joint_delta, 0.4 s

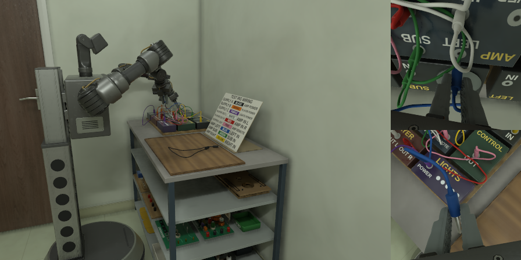R joints 123 -9 -103 90 -51 9 -36, 498 178 224, 28 40 -87, 82 -58 0, 13. L joints 111 52 -121 74 -50 9 107, 688 490 121, 49 -8 -87, 17 99 0, 14. Torso joints 634. Base. Camera 39 -1516 501, 35 90 -26, 93 -36 0

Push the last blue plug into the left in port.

R499499499497500501498487 L468508505507529478497487 B500500500
